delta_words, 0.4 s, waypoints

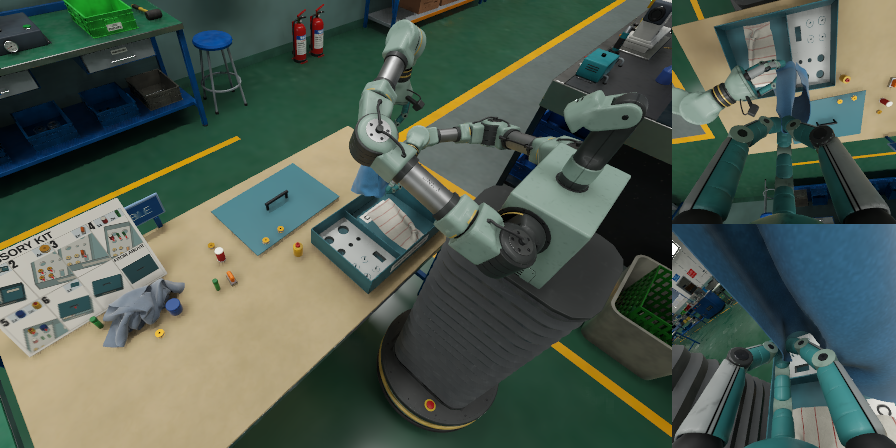R 219 808 839, -50 31 -81, -21 86 46, 0, tips 0 -8 148, 8 6 150, -6 1 147. L 186 580 865, 0 100 1, -44 1 -90, 0, tips 0 4 148, 4 -6 147, -10 -5 148. Base. Camera 1062, 4 77 64, 100 -5 0

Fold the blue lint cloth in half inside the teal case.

R up 1 tipaway 0 open 7t500515492i478487486m516493489 L right 0 open 4t500485491i487511490m518510489
